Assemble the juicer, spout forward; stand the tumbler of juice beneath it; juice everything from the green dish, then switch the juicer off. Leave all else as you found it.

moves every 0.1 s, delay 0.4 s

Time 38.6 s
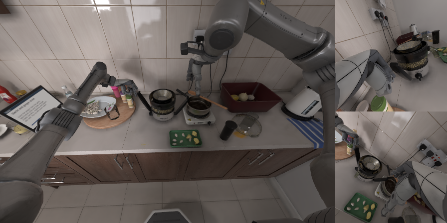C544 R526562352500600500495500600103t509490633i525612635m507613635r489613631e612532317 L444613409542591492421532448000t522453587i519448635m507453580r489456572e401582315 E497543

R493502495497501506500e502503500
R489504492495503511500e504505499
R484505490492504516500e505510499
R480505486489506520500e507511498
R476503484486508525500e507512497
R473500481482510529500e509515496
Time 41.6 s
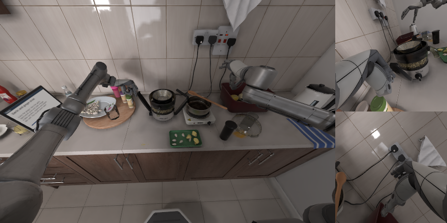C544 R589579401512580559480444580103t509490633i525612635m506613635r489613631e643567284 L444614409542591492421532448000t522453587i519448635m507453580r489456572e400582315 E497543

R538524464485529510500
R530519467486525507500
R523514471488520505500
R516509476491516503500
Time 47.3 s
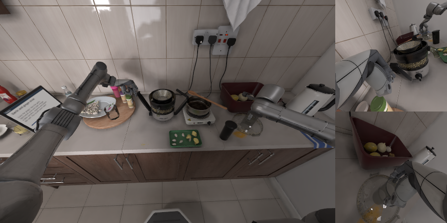C544 R627621370500600500575500566055t512513634i525582636m507586635r489581631e648571271 L444614409542591492421532448000t522453587i519448635m507453580r489456572e400582315 E497543

R464457502500487500500t503538491
R458462504500487500500t503538491
R455468505499487500500t503538491e488498529
R452473506499487501500t503538491
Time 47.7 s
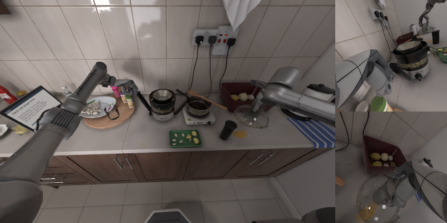C544 R622601368500600500563500578055t512513634i525582635m507586635r489581631e650559269 L444613409542591492421532448000t522453587i519448635m507453580r489456572e400582315 E497543

R450476508500488501500t503538491
R449479509500488500500t503538491
R448483510500487500500t503538491
R447486510500487500500t502538491
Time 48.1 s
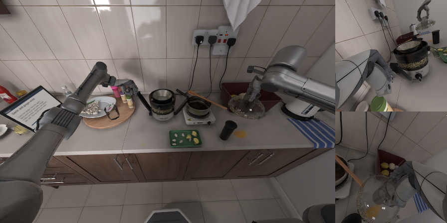C544 R605585370500600500547500588055t512513634i525582635m507586635r489581631e647556277 L444613409542591492421532448000t522453587i519448635m507453580r489456572e400582315 E497543

R447488511501487501500t502538491
R447490511501487501500t502538491
R448492511500488500500t502538491
R448494512500488500500t502538491
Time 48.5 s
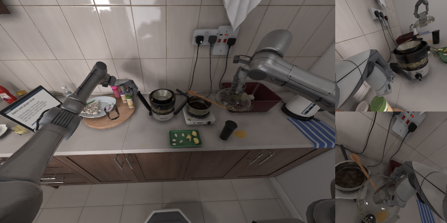C544 R584577374501600499530501595055t512513634i525582635m507586635r489581631e638558292 L444613409542591492421532448000t522453587i519448635m507453580r489456572e400582315 E497543

R447495512500487501500t502538491
R447496512501487501500t502538491
R447497512501487500500t502538491e464500526
R448499512501488500500t502538491e465498523
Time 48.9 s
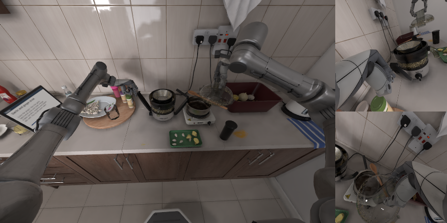C544 R562573379501600499512501599055t512513634i525582635m507586635r489581631e626559307 L444613409542591492421532448000t522453587i519448635m507453580r489456572e400582315 E497543

R448500513500488501500t502538491
R448501513500488501500t502538491
R448501514501487501500t502538491
R449502514501487501500t502538491
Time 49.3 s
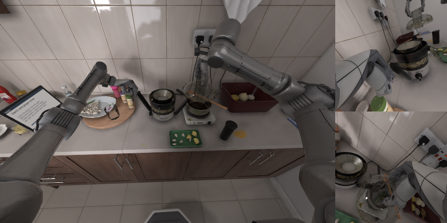C544 R540572384501600499493501600055t512513634i525582635m507586635r489581631e612559319 L444614408542591492421532448000t522453587i519448635m507453580r489456572e400582314 E497543

R449503514501488501500t502538491
R450503513501488501500t502538491
R453505512501488500500t502538491
R465508510501491500500t502538491
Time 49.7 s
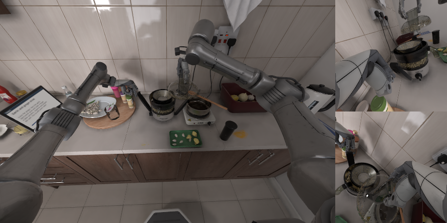C544 R517573391501600499475501597055t512513634i525582635m507586635r489581631e596559328 L444614408542591492421532448000t522453587i519448635m507453580r489456572e400582314 E497543

R478510507501495501500t502538491
R492508503t502538491
R500502500501499501500t502538491
Rt502538491
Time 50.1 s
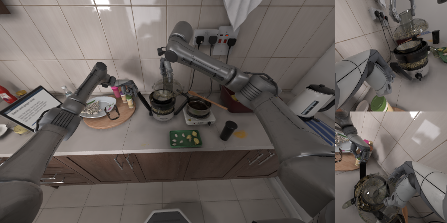C544 R496575396501600499458502591055t512513634i525582635m507586635r489581631e578558333 L444614408542591492421532448000t522453587i519448635m507453580r489456572e401582314 E497543

Rt502538491
R501499498t502538491r501495499
Rt502538491
R501503500498501500500t502538491 L502498498
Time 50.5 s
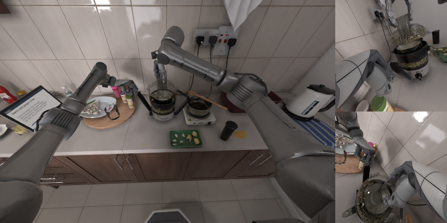C544 R490578399501600500453501588055t512513634i525582635m507586635r489581631e573559334 L444614408542590492421532448000t522453587i519448635m507453580r489456572e401582314 E497543

R501511502496502499500t502538491 L503497499501501500500
R501516501496501498500t502538491 L504496499
R501515500497501499500t502538491 L506494497
R501512500t502538491 L508494496
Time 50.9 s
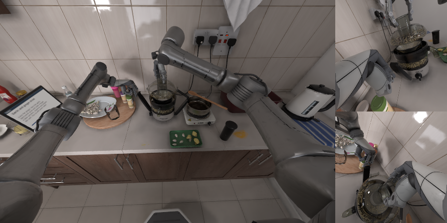C544 R490578399500600500453500588055t512513634i525582636m507586635r489581631e574560334 L444614408542590492421532448000t522453587i519448635m507453580r489456572e401582314 E497543

R501510499500500500500t502538491 L509493496
R501507499t502538491 L510493496
R501504500t502538491 L510494496
R500500501t502538491 L509495497
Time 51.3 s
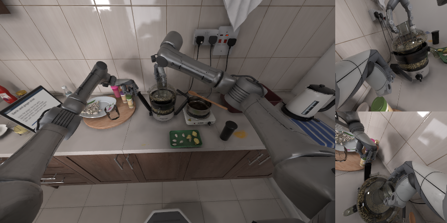C544 R490584399502600494454506589055t512513634i525582636m507586635r489581631e572562334 L445613408542590493420533449000t522453587i519448635m507453580r489456572e401582314 E497543

R499499501t502538491 L509494497
R500499500501500500500t502538491 L510494496i499500500
R502500498502500501500t502538491 L510495496
R503501496503500502500t502538491 L510495496
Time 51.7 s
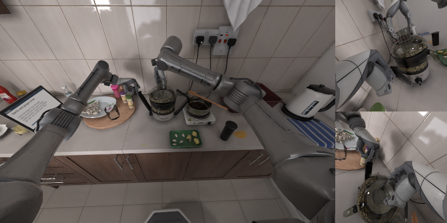C544 R489588400502600494454506589055t512513634i525582636m507586635r489581631e572564334 L449611408542591493420533449000t522453587i519448635m507453580r489456572e401583314 E497543

R503501496503500502500t502538491 L510495497
R502501496503500501500t502538491e505502499 L510495497
R502501496503500501500t502538491 L509496497
R502501496502500501500t502538491 L509496496
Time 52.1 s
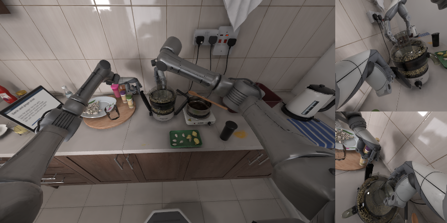C544 R489589400502600495454505589055t512513634i525582636m507586635r489581631e572564334 L453609407542591493420533449000t522453587i519448634m507453580r489456572e401583314 E497543

Rt502538491 L510496496
Rt502538491 L511497496
R500500498t502537491 L512497496
Rt502538491 L512497497i500499500
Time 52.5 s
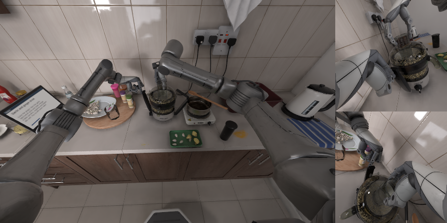C544 R490589400500600500454500589055t512513634i525582636m507586635r489581631e575566333 L456607406542591493420533449000t522453587i519449634m507453580r489456572e401583314 E497543

R501500498t502538491 L508498497
R502500498501500500500t502538491 L505498498
R502500498501500501500t502538491 Li499498501
R502500498500500502500t502538491
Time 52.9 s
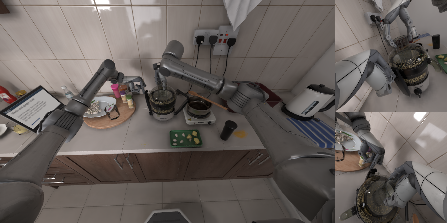C544 R490589399499600501454499589055t512513634i525582635m507586635r489581631e575566333 L460606406542591493420533449000t522453587i519449634m507453580r489456572e402584314 E497543

Rt502538491 Li499496501
Rt502537491m500488497 Li499494502
Rt502537491 Li499492503
Rt502537491
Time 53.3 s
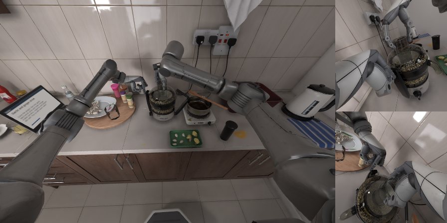C544 R490589399499600501454498589055t512513634i525582635m507586635r489581631e576566333 L462606405542591493420533449000t522453587i519452633m507453580r489456572e403585314 E497543

R501499499t502537491
Rt502537491 Li498493502
Rt502538491 Li498492503
Rt502538491 Li498491503
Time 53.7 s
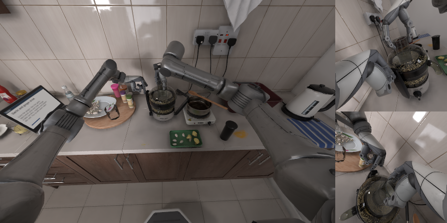C544 R490589399498600501454498589055t512513634i525582636m507586635r489581631e576567333 L462606405542591493420533449000t522453587i519452633m507453580r489456572e402585314 E497543

Rt502538491
Rt502538491
Rt502538491 Li498490503
Rt502538491 Li498489503
Rt501527496i498485497m500491498r500496500
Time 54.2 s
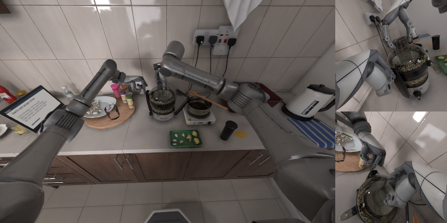C544 R490589399498600501454498589055t512513634i525582635m507586635r489581631e576567333 L462606405542591493420533449000t522453587i519451634m507453580r489456572e402585314 E497543

Rt500508500i499495500m500497500r500499500 Li498489503
Rt500499500i500501500m500501500r500501500 Li498488503
hold
Ri500501500m500501500r500501500
Rt500500499i500501500m500501500r500501500 Li498487503
Rt500498500i500503500m500503500r500504500
Rt499495500i500509500m500507500r500510500
Rt499494500i500511500m500509500r500512500 Li497486504
Ri500509500m500507500r500510500
Rt500499500m500503500
Rm499500500 Li497486504
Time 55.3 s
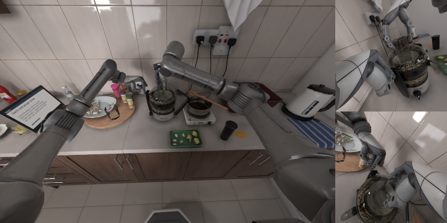C544 R490589399498600501454498589063t512509634i525586636m507590635r489586631e576567333 L462606405542591492420532449000t522453587i519450634m507453580r489456572e403585314 E497543

R503497499m500499500 Li497485504
R503491499 Li497486503
R503483498 Li498489503
R502476498 Li498488503
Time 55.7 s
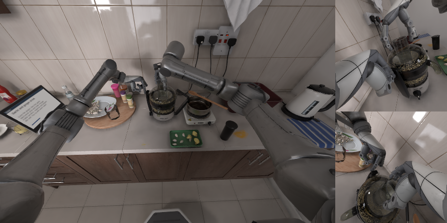C544 R490589399498600501454498589076t511504634i525597636m507598636r489597631e577567333 L462606405542591493420533449000t522453587i519449634m507453580r489456572e403585314 E497543

R502473498
R502476499 Li498490503
R502482499 Li498489503
R502490499 Li498490503
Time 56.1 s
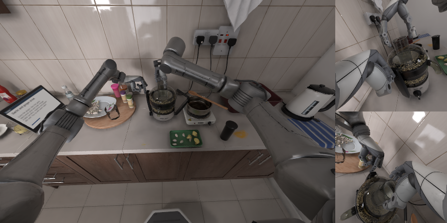C544 R490585399498600501454498589076t511505634i525597636m507597636r489598631e577565333 L462606405542591493420533449000t522453587i518448634m507453580r489456572e403585314 E497543

hold
hold
hold
hold
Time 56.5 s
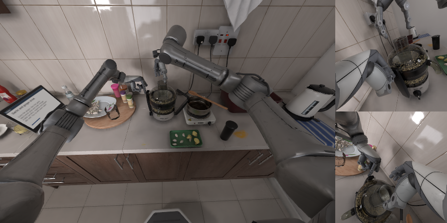C544 R490576399498600501454498589076t511505634i525597636m507597636r489598631e575559334 L462606405542591493420533449000t522453587i518448635m507453580r489456572e403585314 E497543

Li498490502
R503500498
R504500498 Li498488503
Li498491503
Li499493502
R502499499 Li499494502
